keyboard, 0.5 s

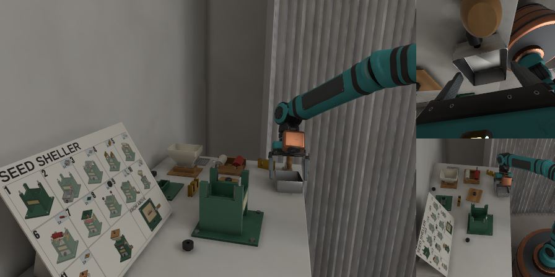R 283 403 1020, -4 91 -42, 99 0 -11, 107. Camera 446, 0 25 97, 100 -1 0

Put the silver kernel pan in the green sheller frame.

> f2 s1 x40
